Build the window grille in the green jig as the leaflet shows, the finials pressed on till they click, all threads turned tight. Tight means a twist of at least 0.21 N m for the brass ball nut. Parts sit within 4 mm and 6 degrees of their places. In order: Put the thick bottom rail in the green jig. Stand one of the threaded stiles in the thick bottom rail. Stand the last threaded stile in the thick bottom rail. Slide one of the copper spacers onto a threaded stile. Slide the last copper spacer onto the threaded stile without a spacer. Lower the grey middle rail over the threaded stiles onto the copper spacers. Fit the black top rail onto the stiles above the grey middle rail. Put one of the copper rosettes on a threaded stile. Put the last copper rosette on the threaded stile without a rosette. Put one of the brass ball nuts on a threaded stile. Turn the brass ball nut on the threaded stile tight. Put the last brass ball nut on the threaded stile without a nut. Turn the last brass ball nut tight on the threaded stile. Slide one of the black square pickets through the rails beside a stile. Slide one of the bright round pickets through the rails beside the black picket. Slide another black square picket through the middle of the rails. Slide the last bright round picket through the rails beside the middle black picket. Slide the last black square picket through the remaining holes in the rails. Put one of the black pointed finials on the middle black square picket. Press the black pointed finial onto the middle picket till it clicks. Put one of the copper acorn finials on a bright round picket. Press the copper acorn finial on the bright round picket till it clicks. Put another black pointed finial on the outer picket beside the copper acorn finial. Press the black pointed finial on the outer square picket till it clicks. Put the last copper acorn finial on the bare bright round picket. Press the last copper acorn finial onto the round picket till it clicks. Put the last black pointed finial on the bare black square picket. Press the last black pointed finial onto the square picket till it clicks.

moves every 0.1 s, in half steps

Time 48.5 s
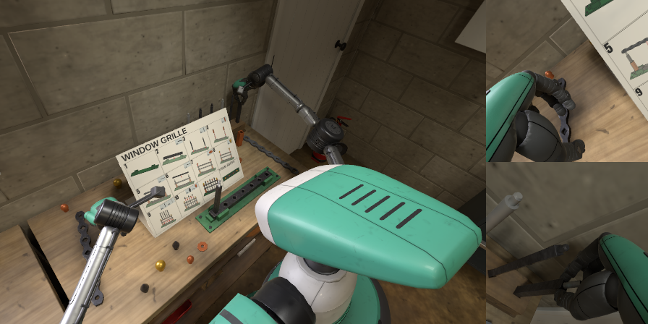C545 R525656499515597518426498568001t515536624i516559626m506544563r491540558l480537557e594627417 L445663338500600500572501430040t515480624i524426626m506426626r490460566l479461560e459633238

R500446500
R501436498
R501440496
R499454497
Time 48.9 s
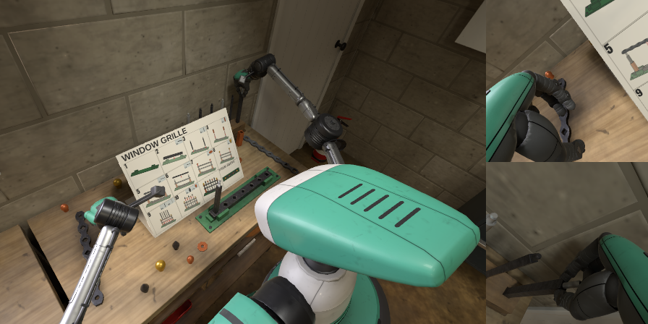C545 R525645499514597518426498568001t515536624i516559626m506544563r491540558l480537557e590621415 L445663338500600500572501430040t515480624i524426626m506426626r490460566l479461560e459633238

R500474500
hold
hold
hold
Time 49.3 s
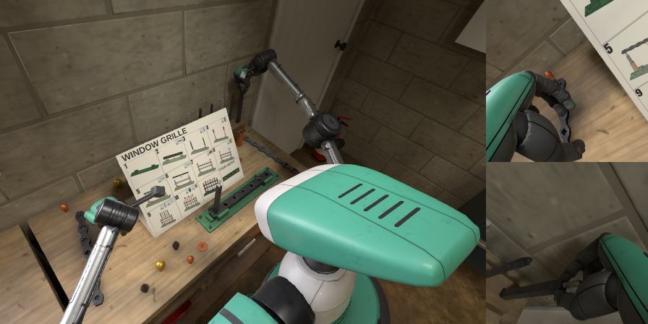C545 R525643500515597518426499568001t515536624i516559626m506544563r491540558l480537557e588619414 L445663339500600500572501430040t515480624i524426626m506426626r490460566l479461560e459633238

hold
hold
R503498499
hold
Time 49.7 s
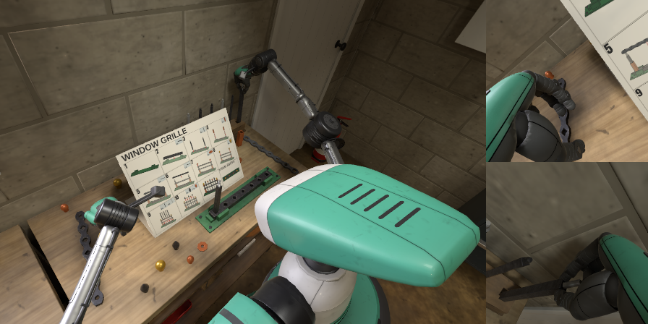C545 R525643500515597518426499568001t515536624i516559626m506544563r491540558l480537557e589619414 L445663339500600500572501430040t515480624i524426626m506426626r490460566l479461560e459633238

hold
hold
R503492495
R506488492
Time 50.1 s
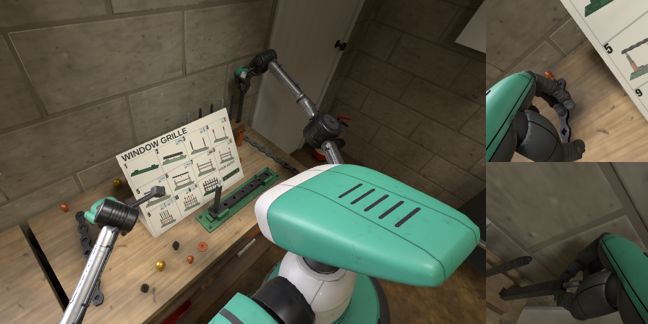C545 R525642499515597518426499568001t515536624i516559626m506544563r491540558l480537557e589619414 L445663339500600500572501430040t515480624i524426626m506426626r490460566l479461560e459633238

R513484484500502500500
R520482477
R528476466500502500500
R534472453
